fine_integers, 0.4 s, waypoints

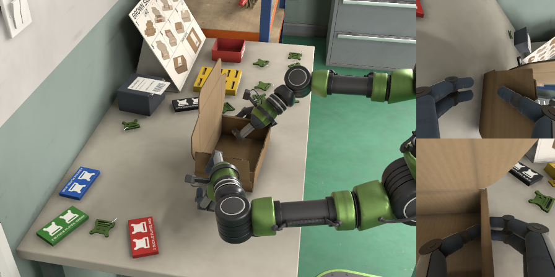R 522 -168 21, 75 -6 -66, -1 -100 7, 5, tips 0 -12 129, 12 11 130, -12 10 130. L 528 116 67, 51 -61 -60, -1 -71 71, 36, tips 0 27 129, 12 -26 130, -12 -26 131. Base. Camera 278 985 868, 21 -77 -60, -97 -26 -1
52214,-16825,2052,27989,252,12597,528,0,-1167,12888,1152,1128,13006,-1151,1015,13004,52843,11609,6653,22830,2446,6337,3578,0,2677,12935,1152,-2618,13036,-1152,-2605,13080,0,0,0

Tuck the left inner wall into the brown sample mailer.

52201,-16789,1525,27802,232,12902,0,0,-845,12748,1152,781,12888,-1151,637,12803,52829,7950,7483,22052,2679,6112,3625,0,2704,12946,1151,-2614,13078,-1152,-2594,13089,0,-2,0
